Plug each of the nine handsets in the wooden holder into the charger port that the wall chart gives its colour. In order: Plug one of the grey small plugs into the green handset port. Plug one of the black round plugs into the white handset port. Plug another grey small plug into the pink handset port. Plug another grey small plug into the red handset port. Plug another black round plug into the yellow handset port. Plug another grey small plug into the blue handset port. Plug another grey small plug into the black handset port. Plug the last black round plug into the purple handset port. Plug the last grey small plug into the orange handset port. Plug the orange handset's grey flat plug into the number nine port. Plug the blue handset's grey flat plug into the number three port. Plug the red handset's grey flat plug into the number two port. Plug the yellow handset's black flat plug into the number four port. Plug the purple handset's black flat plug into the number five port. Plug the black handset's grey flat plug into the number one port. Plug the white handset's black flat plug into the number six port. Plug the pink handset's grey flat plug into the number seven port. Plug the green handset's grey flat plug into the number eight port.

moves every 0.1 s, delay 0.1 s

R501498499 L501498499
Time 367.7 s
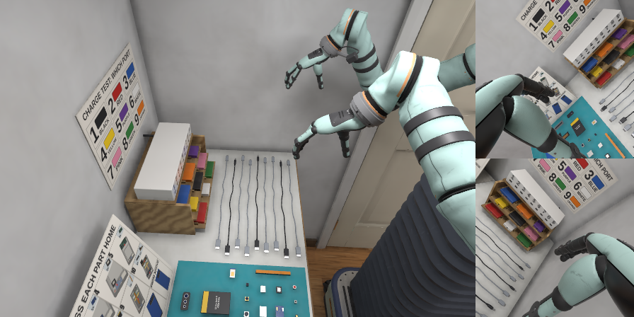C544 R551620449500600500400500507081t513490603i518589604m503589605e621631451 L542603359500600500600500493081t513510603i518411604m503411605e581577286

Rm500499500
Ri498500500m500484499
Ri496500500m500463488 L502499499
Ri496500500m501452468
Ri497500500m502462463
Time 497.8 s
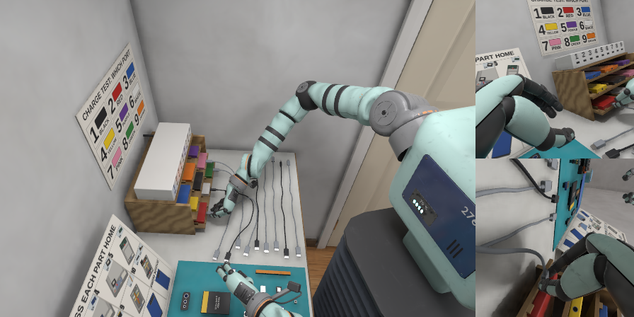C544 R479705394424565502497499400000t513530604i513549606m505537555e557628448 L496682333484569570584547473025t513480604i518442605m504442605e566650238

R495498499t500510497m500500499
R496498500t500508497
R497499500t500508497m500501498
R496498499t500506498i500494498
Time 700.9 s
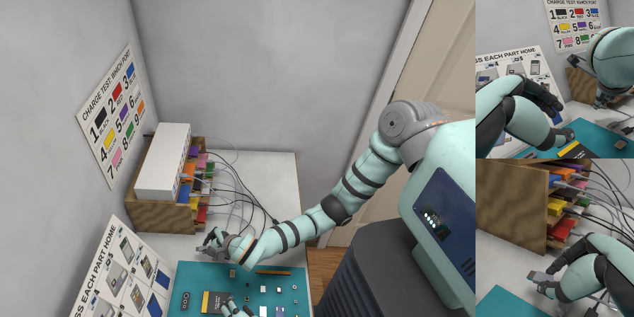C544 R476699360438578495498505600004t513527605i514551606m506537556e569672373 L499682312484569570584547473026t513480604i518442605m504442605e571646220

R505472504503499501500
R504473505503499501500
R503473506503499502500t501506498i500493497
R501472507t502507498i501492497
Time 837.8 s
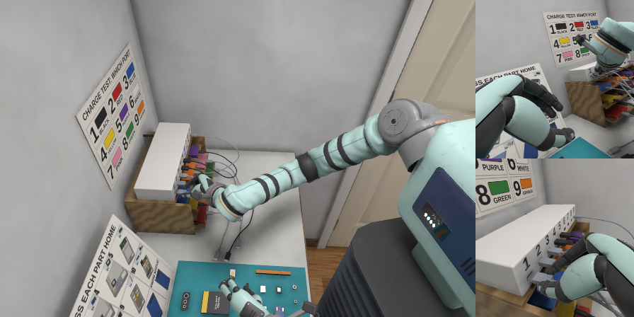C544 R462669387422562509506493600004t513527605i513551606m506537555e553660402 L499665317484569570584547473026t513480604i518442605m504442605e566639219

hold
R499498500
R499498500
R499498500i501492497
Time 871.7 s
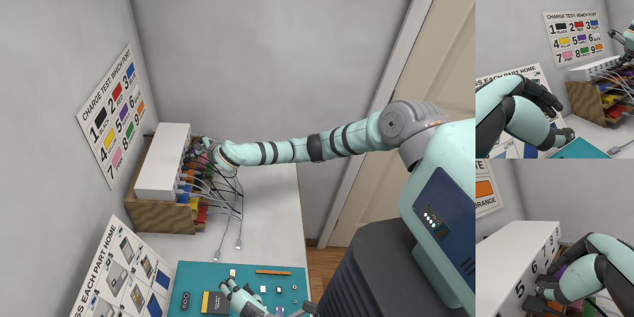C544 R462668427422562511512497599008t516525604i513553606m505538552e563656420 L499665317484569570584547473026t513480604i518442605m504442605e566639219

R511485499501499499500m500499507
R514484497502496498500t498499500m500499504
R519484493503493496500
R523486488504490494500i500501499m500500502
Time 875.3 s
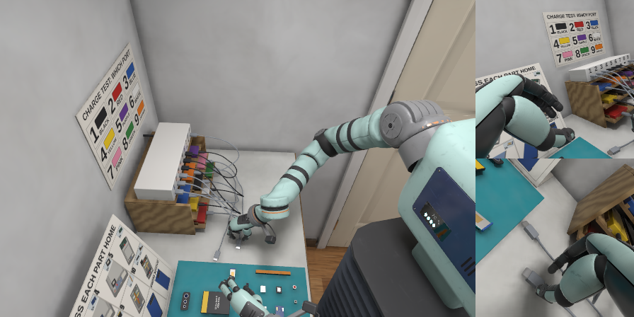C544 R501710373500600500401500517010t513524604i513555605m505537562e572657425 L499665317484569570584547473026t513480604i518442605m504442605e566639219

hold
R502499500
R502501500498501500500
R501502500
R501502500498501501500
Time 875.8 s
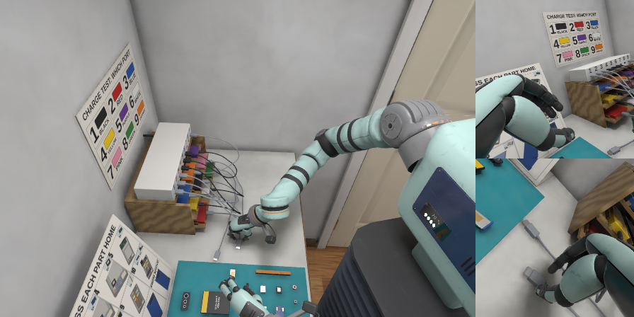C544 R501711373500600498402500518010t513524604i513555605m505537562e573657425 L499665317484569570584547473026t513480604i518442605m504442605e566639219

R501502500498501501500
R501503500
R501503500
R501502499
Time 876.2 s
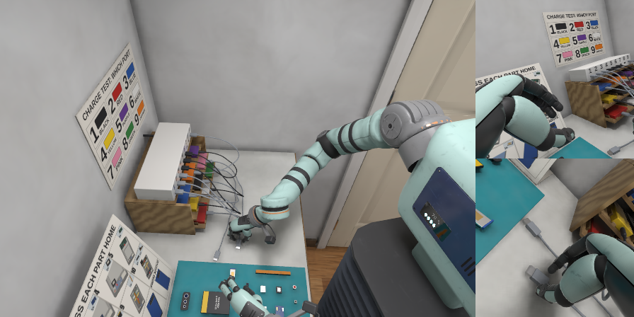C544 R501713373499600496402500519010t513524604i513555605m505537562e574658425 L499665317484569570584547473026t513480604i518442605m504442605e566639219

R501502499
R501502499
R502502500
R501501500
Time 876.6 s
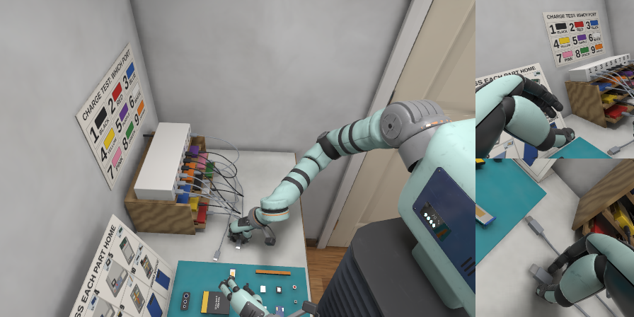C544 R501714372499600496402500519010t513524604i513555605m505537562e575659424 L499665317484569570584547473026t513480604i518442605m504442605e566639219

R501502500t499499500i499501500
R501499500
Ri499501501
hold
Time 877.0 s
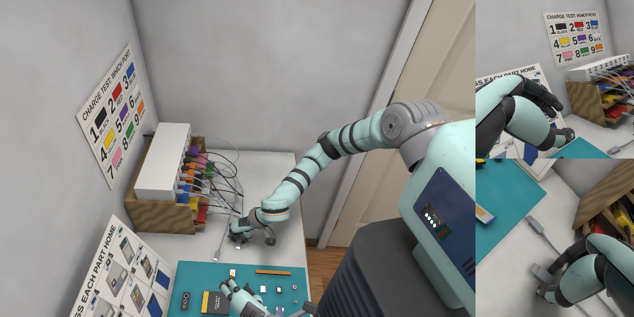C544 R501714372499600496402500519010t513523604i513555605m505537562e574659424 L499665317484569570584547473026t513480604i518442605m504442605e566639219

hold
R501499500
hold
Rt500501500i500497500
Rt500504500i501494500
Ri501494500
Rt500504500i501493499
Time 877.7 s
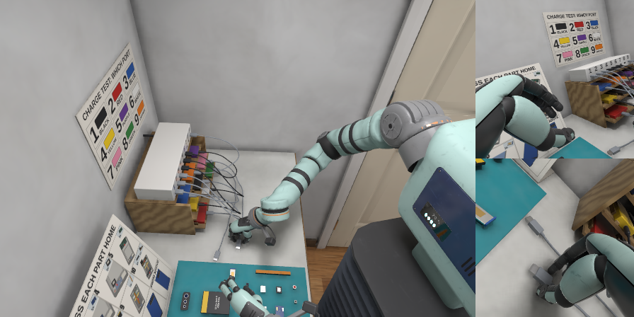C544 R501714372499600496402499519008t513525604i513553606m505537562e574659424 L499665317484569570584547473026t513480604i518442605m504442605e566639219

Rt500504500i501492499
Rt500502500i500495499
Rm500500498
hold
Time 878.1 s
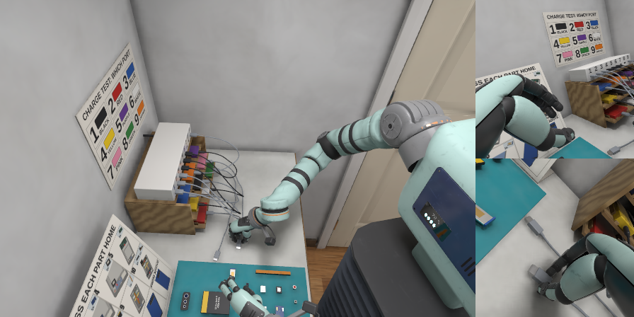C544 R501714372499600496402499519005t512526605i513550606m505537561e574659424 L499665317484569570584547473026t513480604i518442605m504442605e566639219

Rm500500497
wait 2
R502499499t500501499i500498499
R504499499499500500500t500501500i500499500m500500501
R506499499498500500500t500499500i500501500
R508499499497500500500t500498500i500502500
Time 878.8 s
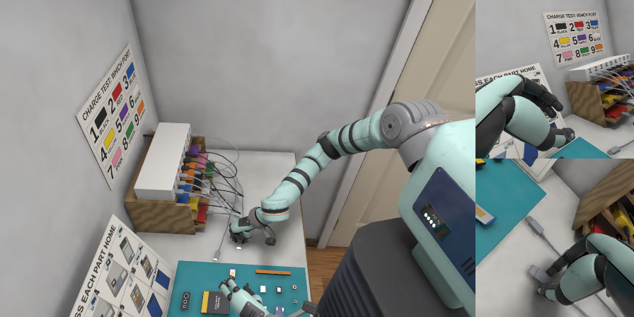C544 R502714372499600495402500519006t512525605i513551606m505537560e576659425 L499665317484569570584547473026t513480604i518442605m504442605e566639219

R511499498495500501500
R514499497494501501500t500499500
R515499497493501501500t500501500
R513499498492500501500t500502500
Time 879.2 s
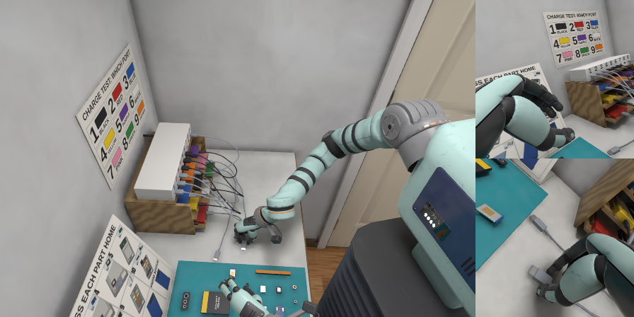C544 R506714371498599488402500520008t512524605i513552606m505537560e582659426 L499665317484569570584547473026t513480604i518442605m504442605e566639219

R510499499493500501500
hold
R502499499i500501500
hold
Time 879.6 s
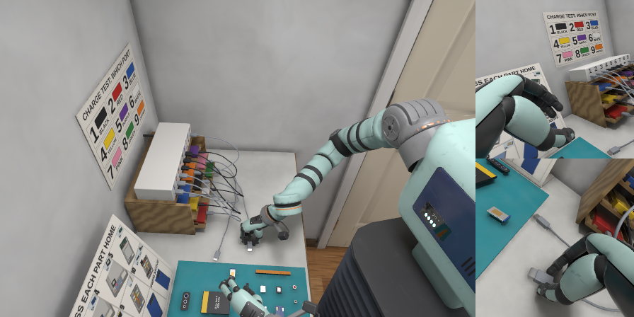C544 R509714370496598480402500520007t512525605i513552606m505537560e585659427 L499665317484569570584547473026t513480604i518442605m504442605e566639219

hold
Ri499501500e505505495
Re503503497
Re497497503
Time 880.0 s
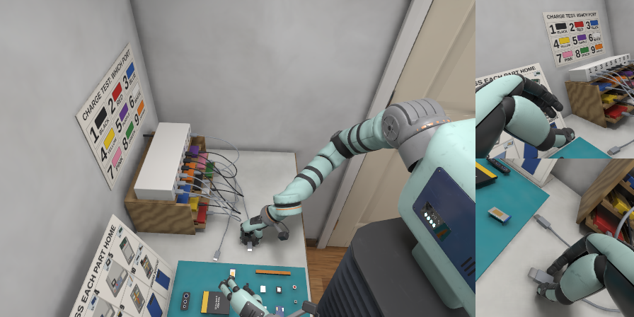C544 R509714370496598480402500520007t512525605i513553606m505537560e586660427 L499665317484569570584547473026t513480604i518442605m504442605e566639219

hold
hold
hold
R502499500
R503499500500500501500
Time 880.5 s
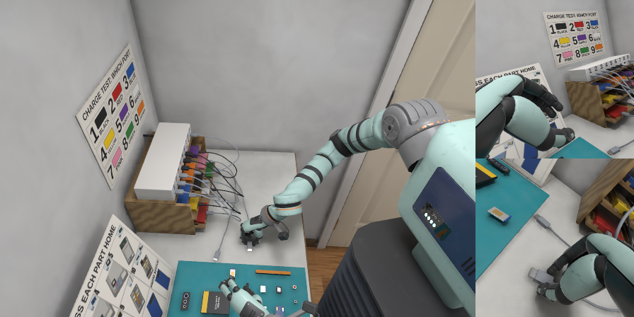C544 R510714370496598480402500520007t512525605i513553606m505537560e586659427 L499665317484569570584547473026t513480604i518442605m504442605e566639219

R505498500
R506498500499500501500
R506499500t500501500
R506499500499500502500m500500501
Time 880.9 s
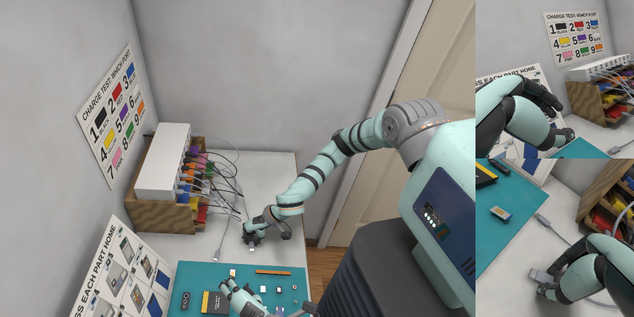C544 R511714370495598479402499520007t512525605i513553606m505537560e588659428 L499665317484569570584547473026t513480604i518442605m504442605e566639219

R507498500
R507498501499501502500
R507498501499500502500
R506498501497500504500
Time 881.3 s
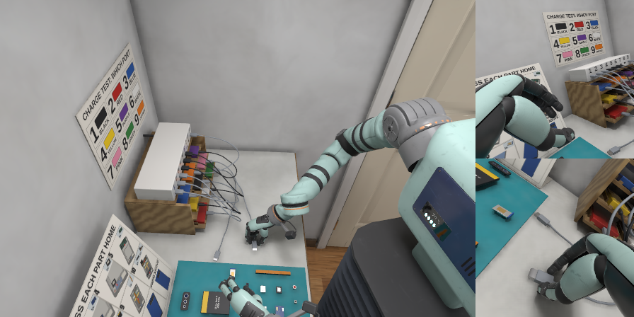C544 R514714371492597478402497520007t513526605i513554606m505537561e592659428 L499665317484569570584547473026t513480604i518442605m504442605e566639219

R504499501495500505500t500499500
R503499501492499506500i500501500
R503498502489499508500e517497504
R502498502488499509500t500498500i500502500e514495506
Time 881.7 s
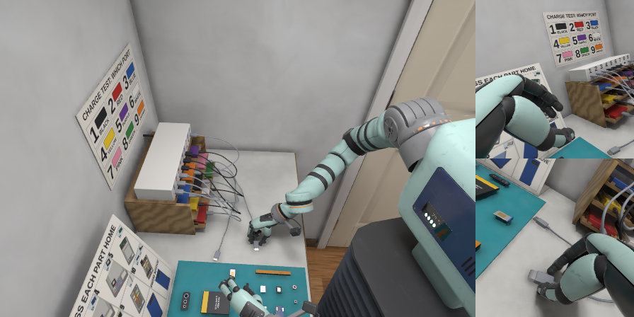C544 R515713371483593467403490520008t512525605i513554606m505537561e599658430 L499665317484569570584547473026t513480604i518442605m504442605e566639219

R502498501488498508500t501500500i500500499e510494506
R502499501487497506500t500498500i500501500e506493507
R501500502487496504500t500500499i500500499m500499501e500492509
R501501502486495502500t500499500i500501500e498492508
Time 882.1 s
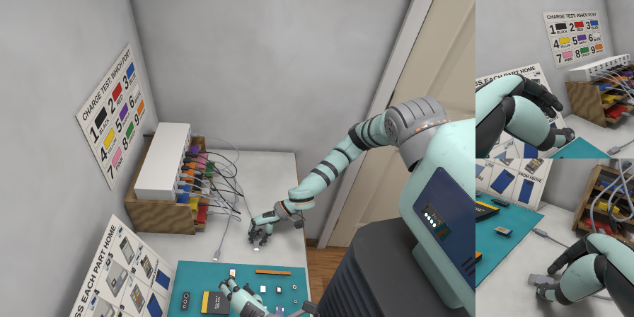C544 R515713371477583449403484518009t513524605i513555606m505537562e601655433 L499665317484569570584547473026t513480604i518442605m504442605e566639219

R501500502486495502500e498494505
R501500502487495502500t500499500i500501500e499497503
R501500501487495501500t500499500i500501500
R500500501487495499500
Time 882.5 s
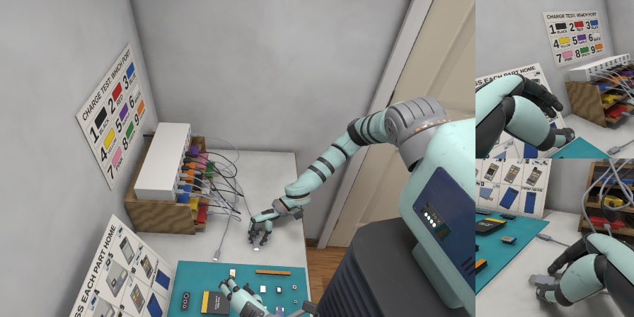C544 R515714371480570432402485514010t513523604i513555605m505536563e600654435 L499665317484569570584547473026t513480604i518442605m504442605e566639219

R499500501487495496500
R500500501488496494500
R500500501489496494500
R500499501491497495500
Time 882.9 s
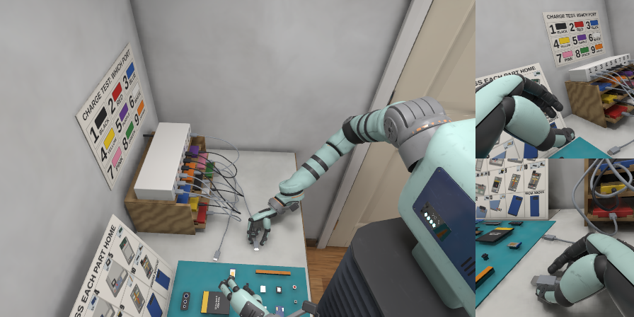C544 R515714371489557419401495509010t513523604i513555605m505536563e596652436 L499665317484569570584547473026t513480604i518442605m504442605e566639219

R500499500493497496500
R500500500495498497500
R500499500497499499500
R501499500498500500500
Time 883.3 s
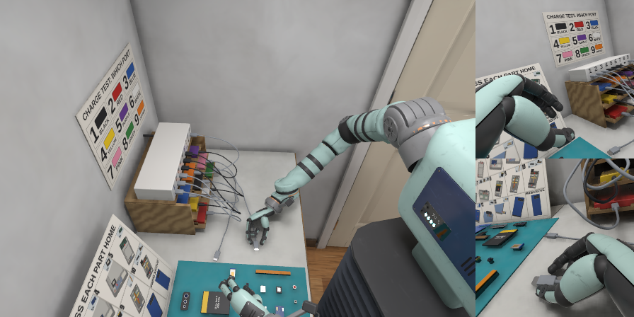C544 R515714372494550414400500506010t513523604i513555605m505536563e594652436 L499665317484569570584547473026t513480604i518442605m504442605e566639219

hold
R501498499
hold
hold
R500499500501499500500
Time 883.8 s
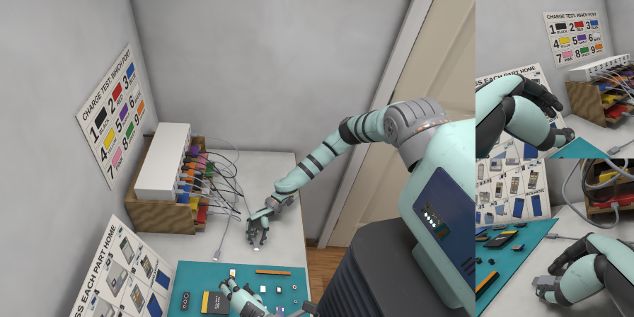C544 R515714372494550413400500507010t513523604i513555605m505536563e594653435 L499665317484569570584547473026t513480604i518442605m504442605e566639219

R499500502501497500500e496499500
Re498501498
R500501500
R501502500
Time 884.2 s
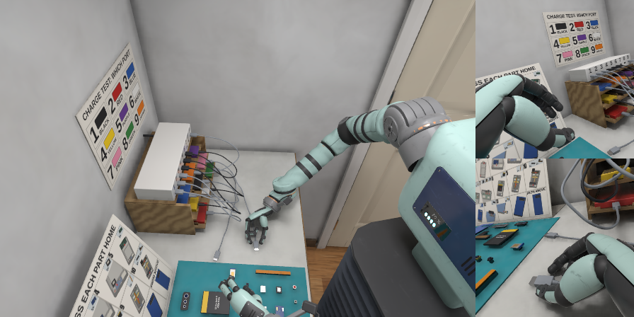C544 R514715372496550414400500504010t513523604i513555605m505536563e593653435 L499665317484569570584547473026t513480604i518442605m504442605e566639219

R501502500e502504497
R501503500e503505496
R501498499e499499501
Rt498500500
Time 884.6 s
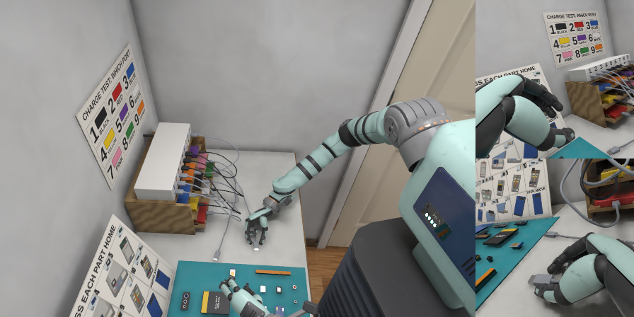C544 R514715372496550414400500504010t514523604i513556605m505536563e593653435 L500665317484569570584547473026t513480604i518442605m504442605e566639219

Ri499500500
hold
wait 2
R501499500t499504500i500496500
Rt499505500i500495500
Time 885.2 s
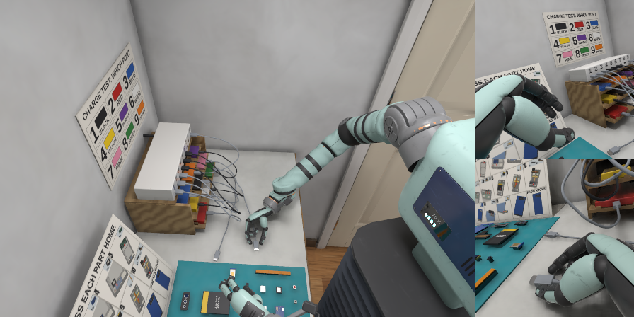C544 R514715372496550414400500504010t513523605i513556605m505536562e593653435 L499665317484569570584547473026t513480604i518442605m504442605e566639219

R501500500
Rt499505500i500494500
Rt499505500i500494500
Rt499502499i500497499
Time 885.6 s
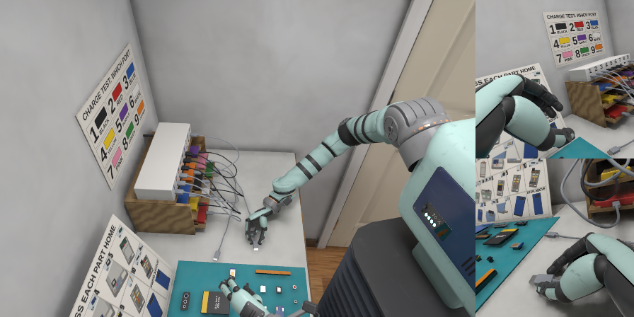C544 R514715372496550414400500504005t513527605i513552606m505536562e593653435 L499665317484569570584547473026t513480604i518442605m504442605e566639219

Rt500506497i501493497m500500498
Rt500509497i501491496m500500497
hold
Rm500500497
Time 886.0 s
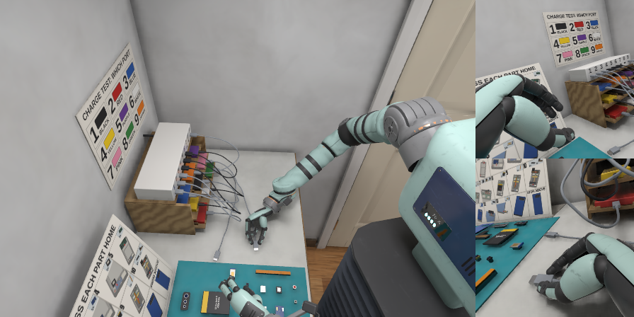C544 R514715372496550414400500504004t514527604i513550605m505536560e593653435 L499665317484569570584547473026t513480604i518442605m504442605e566639219

Ri501492498m500500497
hold
hold
Rm500500497
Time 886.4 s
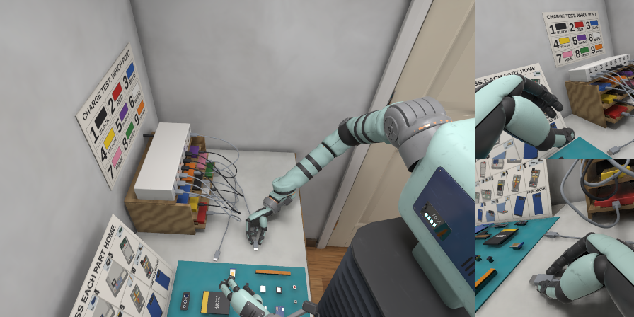C544 R514715372496550414400500504003t514527605i513550606m506536557e593653435 L499665317484569570584547473026t513480604i518442605m504442605e566639219

hold
Rt500506498i501495498m500500499
Rt500501500i500499500m500500501
Rt500499500i500501500m500500502
Rt500498500i500502500
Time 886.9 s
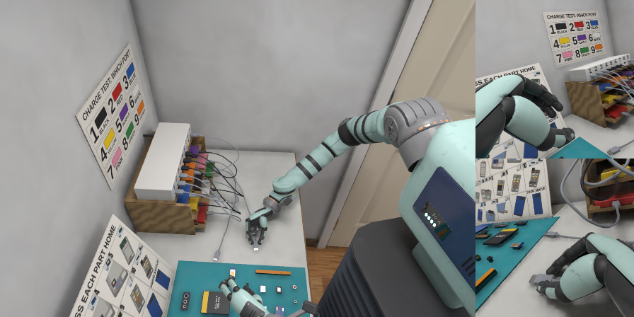C544 R514715372496550414400500504005t514526605i513551606m506536556e593653435 L499665317484569570584547473026t513480604i518442605m504442605e566639219

hold
hold
Ri499502500
Rt499500500
hold
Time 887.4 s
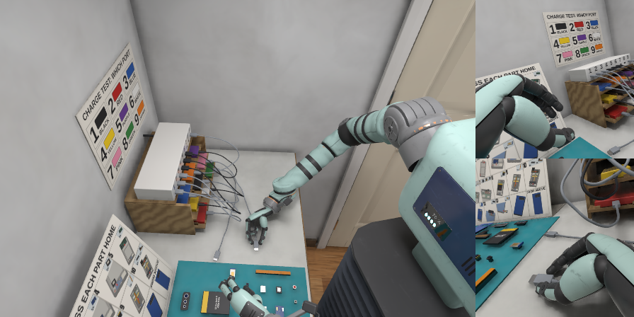C544 R514715372496550414400500504006t514525605i513551605m506537557e593653435 L499665317484569570584547473026t513480604i518442605m504442605e566639219

Ri499502501
hold
Ri499503501
hold
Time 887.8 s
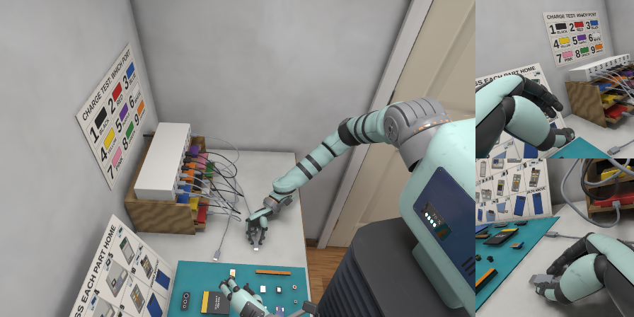C544 R514715372496550414400500504006t514525605i513551605m506537557e593653435 L499665317484569570584547473026t513480604i518442605m504442605e566639219

hold
Rt499505500i500497501m500500505
Rt499506500i501495500
R501500500t499502500i500499500
Rt499506498i500495498
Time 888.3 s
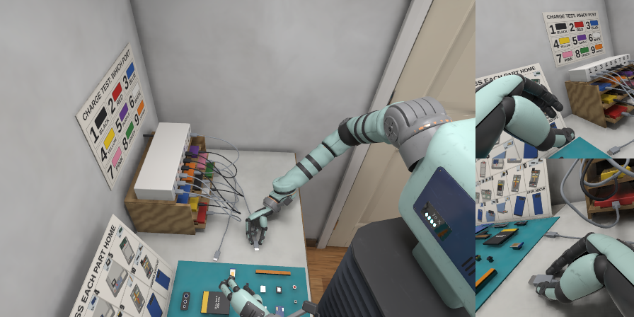C544 R514715372496550414400500504005t514526605i513550606m506536561e593653435 L499665317484569570584547473026t513480604i518442605m504442605e566639219

Rt499509496i501492496m500500497
R501501499t499509497m500500497
Rt500510498i502490497
R501500500m500500497
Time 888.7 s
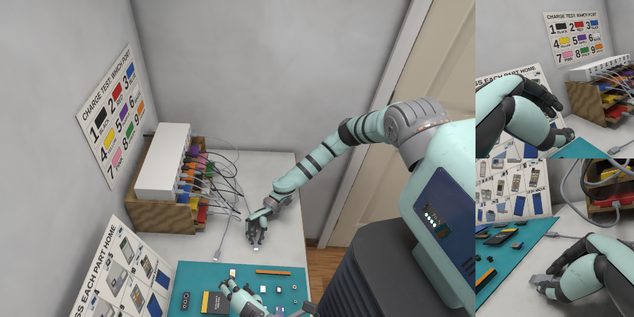C544 R514715372496550414400500504004t514527604i514550605m506537559e593653435 L499665317484569570584547473026t513480604i518442605m504442605e566639219

hold
hold
Rm500500497
hold
hold
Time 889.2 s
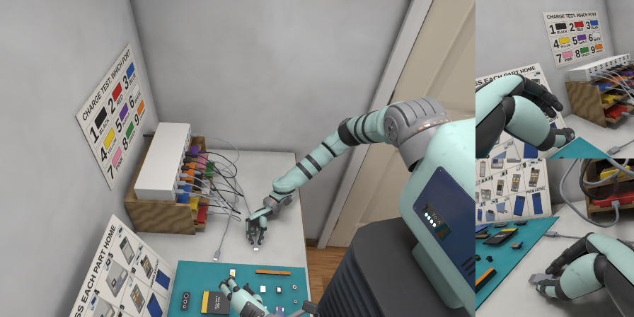C544 R514715372496550414400500504003t515528605i514550606m506537556e593653435 L499665317484569570584547473026t513480604i518442605m504442605e566639219

R501498499m500500498
R501497499
R501496499t499508497i500491497m500501498
R501494499t500505498i500494498m500501500e502499501
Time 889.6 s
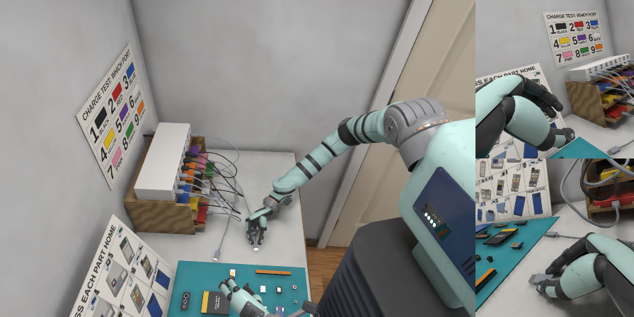C544 R514715372496550414400500504003t514527605i514550606m506537554e593653435 L499665317484569570584547473026t513480604i518442605m504442605e566639219

R501491499m500500502e503498502
R501491499e502497502
R501494499m500499503e500498502
Re500499501
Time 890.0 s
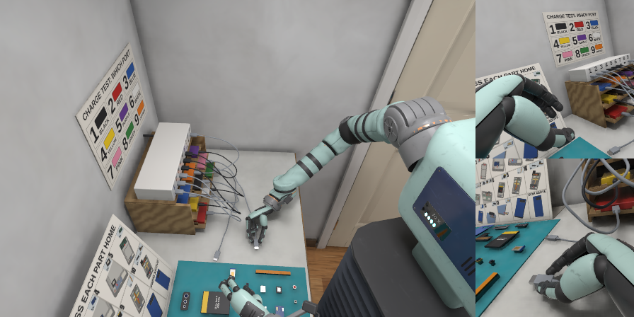C544 R514712372496550414400500504004t513527605i513550606m506537555e594652436 L499665317484569570584547473026t513480604i518442605m504442605e566639219

R501498500
hold
hold
hold
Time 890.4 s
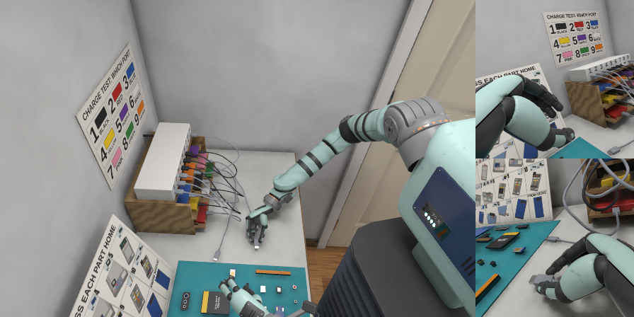C544 R514712372496550414400500504004t513527605i513550606m506536556e594652436 L499665317484569570584547473026t513480604i518442605m504442605e566639219

R501497499
R501495499e501500500
R501492499500501500500e503499501
R502490500500502500500e504497503
R503488501501505500500e508495505
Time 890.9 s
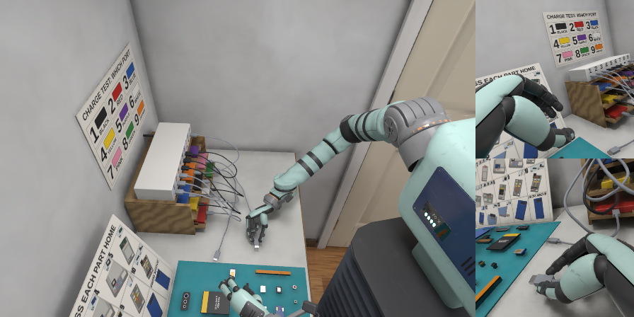C544 R514710372495550414400500505004t513527605i513550606m506536556e595651437 L499665317484569570584547473026t513480604i518442605m504442605e566639219

R504486502501508500500e511494505
R507484504501510500500e515492506
R510482506501511500500
R511481508501513500500
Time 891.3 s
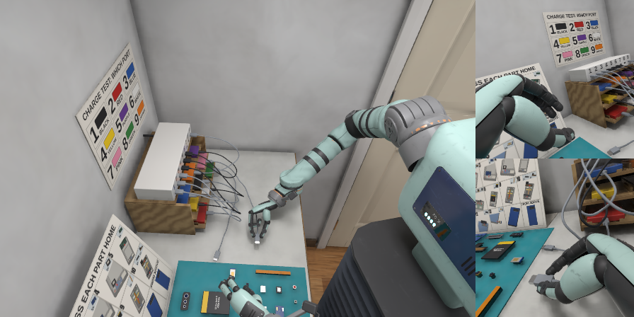C544 R516704374485552416402500518004t513527605i513550606m506536557e602647440 L499665317484569570584547473026t513480604i518442605m504442605e566639219

R510481511501515500500e519487508
R507479513501516500500t502508498i501493498
R505478513501516500500i501492498m500501499
R504479514501516500500t502509498i501491498
